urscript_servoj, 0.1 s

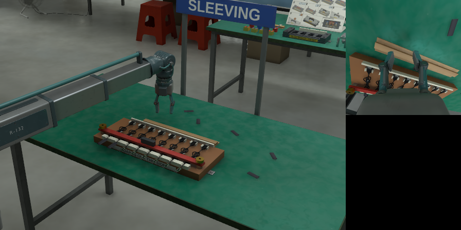R joints -23 93 201 201 2 -90 -36, 851 347 74, 4 6 -100, 85 -52 0, 47. Torso joints 546. Base. Camera 186 -1218 903, 37 81 -45, 91 -41 1
servoj([-0.3984, 1.6236, 0.201, 0.201, 0.0402, -1.5676, -0.6222])
rq_move(130)
set_torso([0.546])
set_base([0.000, 0.000, 0.0000])

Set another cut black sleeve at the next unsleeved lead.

servoj([-0.3997, 1.6136, 0.242, 0.242, 0.0621, -1.5400, -0.7437])
